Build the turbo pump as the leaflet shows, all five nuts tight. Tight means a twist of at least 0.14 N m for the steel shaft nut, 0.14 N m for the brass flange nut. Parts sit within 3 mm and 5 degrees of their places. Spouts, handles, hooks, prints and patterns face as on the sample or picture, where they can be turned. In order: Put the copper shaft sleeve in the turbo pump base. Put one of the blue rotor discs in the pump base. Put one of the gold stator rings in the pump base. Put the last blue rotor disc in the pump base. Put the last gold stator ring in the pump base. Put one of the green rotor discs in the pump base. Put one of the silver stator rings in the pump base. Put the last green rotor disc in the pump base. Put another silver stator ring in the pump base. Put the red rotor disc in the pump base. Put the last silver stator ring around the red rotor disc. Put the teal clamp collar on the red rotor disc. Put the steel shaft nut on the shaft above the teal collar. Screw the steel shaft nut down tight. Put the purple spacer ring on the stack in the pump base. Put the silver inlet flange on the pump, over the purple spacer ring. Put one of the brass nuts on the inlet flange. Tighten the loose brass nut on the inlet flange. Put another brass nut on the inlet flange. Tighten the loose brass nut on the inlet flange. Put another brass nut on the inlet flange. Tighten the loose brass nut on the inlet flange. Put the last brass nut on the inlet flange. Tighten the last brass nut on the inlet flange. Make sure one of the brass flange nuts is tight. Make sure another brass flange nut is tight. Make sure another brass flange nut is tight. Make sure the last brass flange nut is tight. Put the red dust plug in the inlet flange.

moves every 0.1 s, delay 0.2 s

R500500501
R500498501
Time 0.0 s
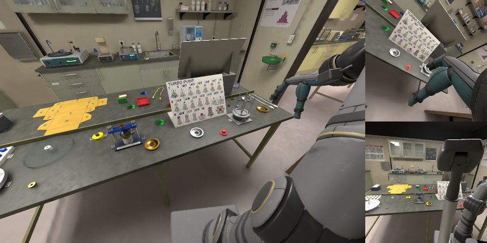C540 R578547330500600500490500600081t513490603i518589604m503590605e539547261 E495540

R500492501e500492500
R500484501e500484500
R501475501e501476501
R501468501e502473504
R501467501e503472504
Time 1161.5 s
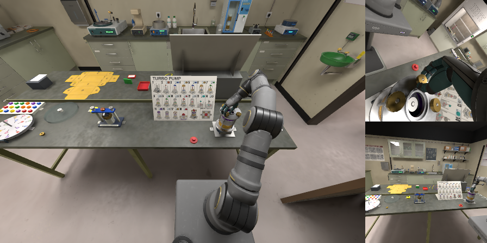C550 R564620371495600499406495467020t513522604i520555605m505554605e562569311 E500550

R499500499500566500500
R499500499500571500500
R499500499500574500500
R499500500500574500500
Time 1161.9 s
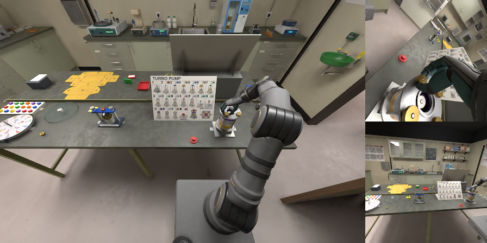C550 R564621371496600502404495527020t513522604i519555604m505554605e559558300 E500550

R499500499500571500500
R499500499500564500500
R500500499500557500500
R500500500500550500500
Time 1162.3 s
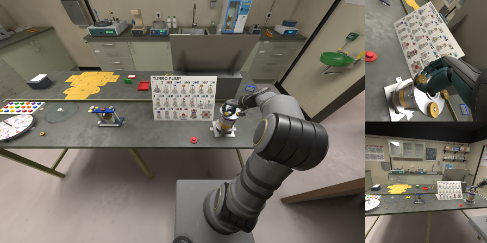C550 R564621371498600504455496589020t512522604i519555604m505555605e550547283 E500550

R500500500501544500500
R499500500501539500500
R499500501501537500500
R499500501500537500500
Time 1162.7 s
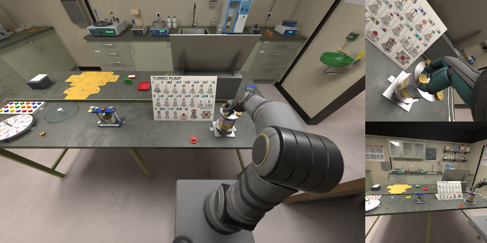C550 R564621371500600504510496599020t513524604i520556605m505555605e545545274 E500550

R499500501500542499500
R500500501500546499500
R500500501500553498500
R500500501500561498500t501514496i499491498
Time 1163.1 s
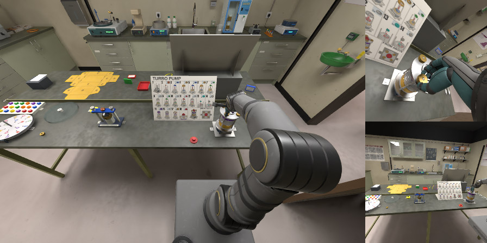C550 R564621371501600503551496586020t513524604i520556605m505556605e543545273 E500550

R501500502500568498500
R501500502500572499500
R501500501500574499500
R500500500500574499500
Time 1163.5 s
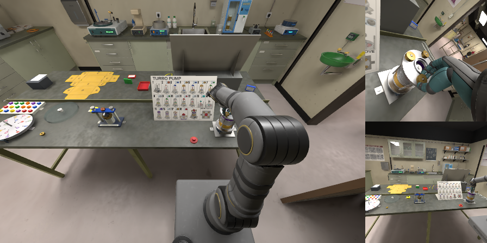C550 R564620371504600501594496534020t512523604i520556605m505555605e542547283 E500550

R500500500499571499500t502514496i499494498m500494498
R500500500499563499500
R500500500499550500500t502513496
R500500500499530500500t501514496
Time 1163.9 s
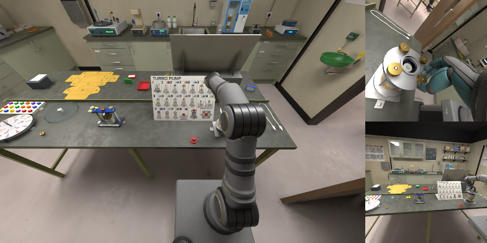C550 R564620371504600498588496454020t512523604i520555605m505555605e539557302 E500550

R500500500500514500500t501515496i499493498
Rm500493498
Ri499492498
hold
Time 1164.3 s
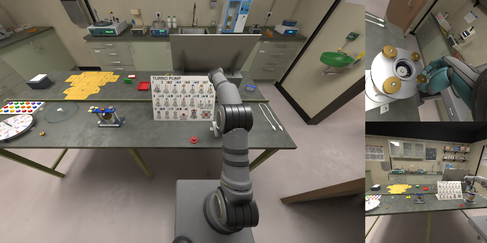C550 R564621371503600496567495426020t513523604i520556605m505555605e540566313 E500550

Rt501513497i499494499m500494498
R500500500500499500500t500505499i499497499m500498499
R500500500500498500500t500499500i500501500m500501500
R500499500500496500500m500501500
R500498500500493500500t500498500i500502500m500502500
R501497500500482500500t500498500i500502500m500502500
R501497499500469500500t500496500i500504500m500505500
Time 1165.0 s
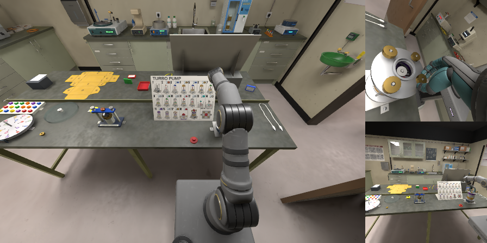C550 R564620371503600496568495427023t513521604i520557605m505556605e540566312 E500550

R501497499500452500500t500496500i500504500m500505500
R500498499500439500500
R500499499500431500500
R500499499500428500500
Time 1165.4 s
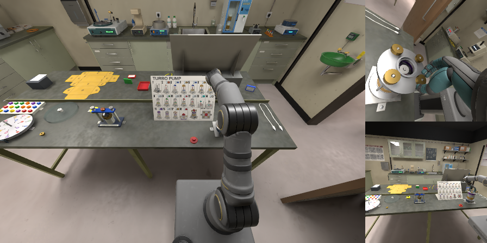C550 R564620371504600498586495450030t513518604i520561605m506561605e539560306 E500550

R500499499500427500500
R500500499500427500500
R500500499500434500500
R500500500500443500500
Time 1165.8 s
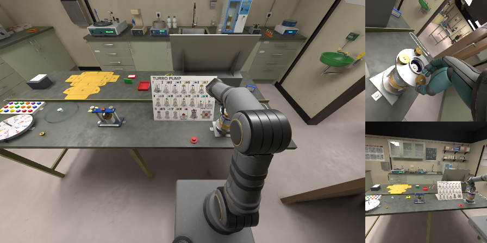C550 R564619371505600501596495527033t513517604i520562605m506563605e541548287 E500550

R500500500500451501500
R501499501501455501500
R502499501501459500500
R503499501501461500500
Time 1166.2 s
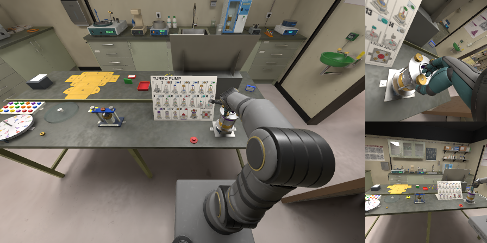C550 R564620371503600503556496583033t513517604i520562605m506563605e543545274 E500550

R502499501501463499500
R501499501500460500500
R500499502501453500500
R500499502501446501500
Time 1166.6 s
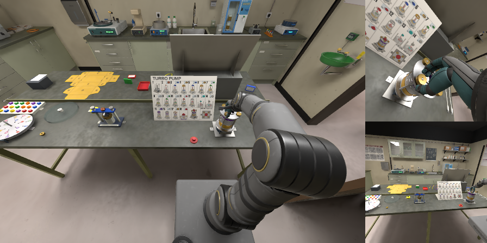C550 R564620370501600504514496599033t513517604i520562605m506563605e544545272 E500550

R500498503501439501500
R500499502501433501500
R500499502501428501500
R501500501501426501500
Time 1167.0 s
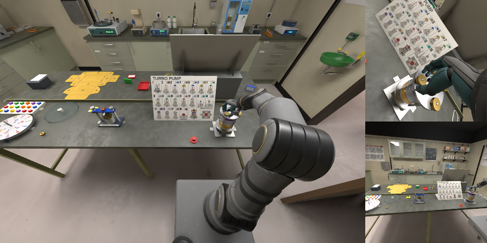C550 R564619371498600504459496591033t513517604i520562605m506563605e548546280 E500550

R501500500500426501500
R501501500500427501500
R500502500500434500500
R500503500500444500500
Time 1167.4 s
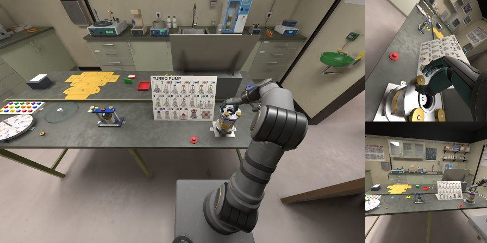C550 R564619371496600502405495531033t513517604i520562605m506563605e557556298 E500550

R500502500500463500500
hold
R500500500499493500500
hold
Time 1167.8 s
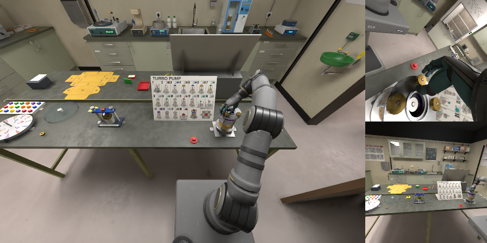C550 R564620371495600499406495465033t513517604i520562605m506563605e561569311 E500550

R500500500
hold
Rt500505500i500496500m500495500
hold
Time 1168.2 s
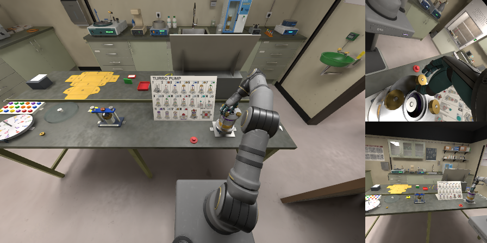C550 R564620371496600498409495459033t513517604i520562605m506563605e561571313 E500550

Ri500496500m500495500
Rt500504500i500496500m500496500
Ri500499500m500499499
Rt500509498i499498499m500497498
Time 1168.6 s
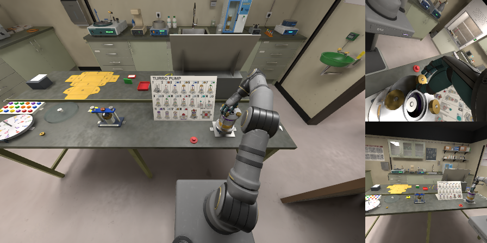C550 R564620371496600498409495459025t513520604i520558605m506557605e561571313 E500550

Rt501514496i499496499m500495498
hold
Rt501514496i500495499m499494498
R499499500500502500500
R499499500500503500500t501516495i499493498m499492497
R499499500500506500500
R499499500500513500500
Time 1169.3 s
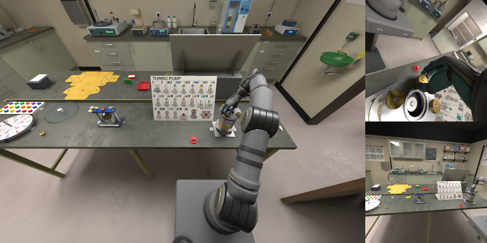C550 R564620371496600498409495460020t513523604i520556605m505556604e561571313 E500550

R499499500500525500500
R499499500501540500500
R499499499501554500500
R499499499501563500500
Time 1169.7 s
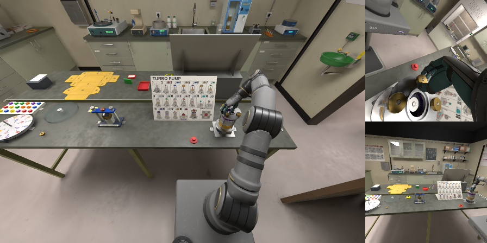C550 R564620371496600498404495472020t514523604i519555605m505555604e561568310 E500550

R499499500500568500500
R499500500500570500500
R499500500500571500500
R499500500500569500500
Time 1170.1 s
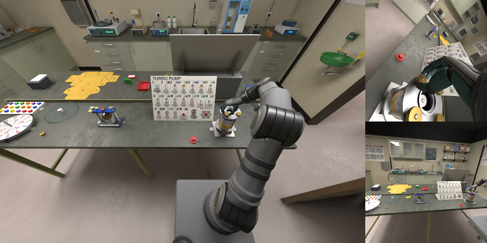C550 R564620371496600502407496536020t514523604i519555604m505555604e557555297 E500550

R500500500500566500500
R500500499500561500500
R500500500501552500500
R500500500501544500500t500515496
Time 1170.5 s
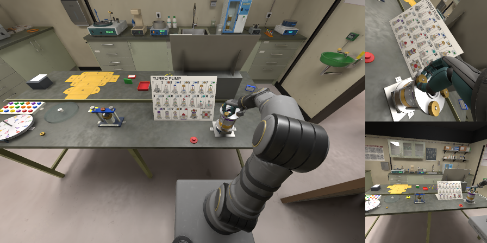C550 R564621371498600503460496592019t513523604i519555604m505555604e548546280 E500550

R500500500501538500500
R499500501500537500500
R499500501500538499500
R500500501500540499500
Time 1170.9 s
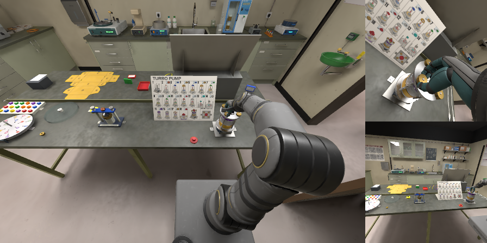C550 R564621371500600504514496599019t513524604i519556605m505556604e544545273 E500550

R501500501500541499500i499492498m500490497
R501499501500543498500
R501500501500544498500
R501499501500535498500
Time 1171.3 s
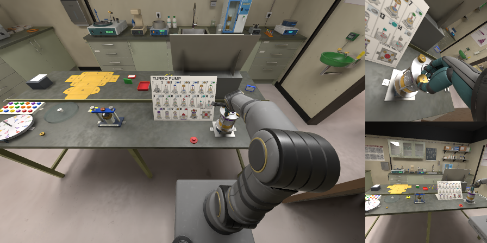C550 R563621371501600504555496584019t512525604i519556605m505557605e543545274 E500550

R501499500500522499500
R501499500500509499500
hold
hold
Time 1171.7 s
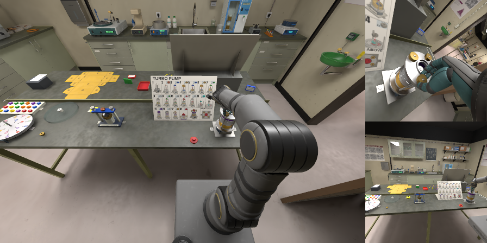C550 R564620371504600503584495555019t512524604i519556605m505556605e542546280 E500550

hold
R501500500500512500500
R501500500500526500500
R501500500500542500500
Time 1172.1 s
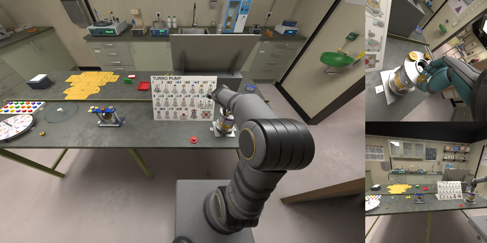C550 R564620371505600503585495553019t512524604i519556605m505556605e542546280 E500550

R501500500500550500500
R501500500500550500500t502514496i499493498m500492497
R501500500500544500500
R500500499500529500500t501513496i499494498
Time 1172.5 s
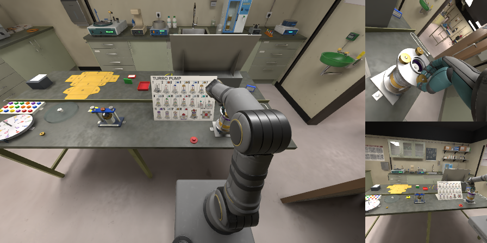C550 R564620371505600501599495510019t512524604i519555605m505556605e540549289 E500550

hold
hold
Rt501514495i499493498
R500500499499500500500t500515495m500491497
